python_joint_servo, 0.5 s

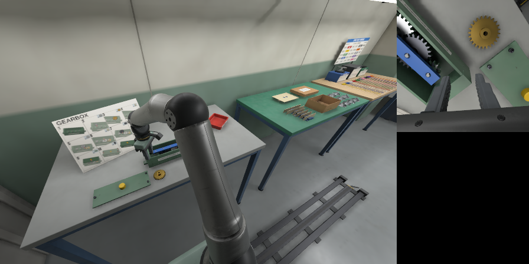R joints 0 31 18 92 -11 58 -33, 575 121 102, 0 0 -100, -81 59 0, 36. Torso joints 487. Base. Camera 10 111 651, 70 -35 -62, -45 -90 0
arm.servo_j([0.000, 0.546, 0.306, 1.608, -0.183, 1.017, -0.581])
arm.gripper.move(0.036)
torso.move(0.487)
base.move(0.000, 0.000, 0.000)

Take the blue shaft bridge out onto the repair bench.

arm.servo_j([0.240, 0.648, 0.408, 1.500, -0.281, 1.048, -1.319])
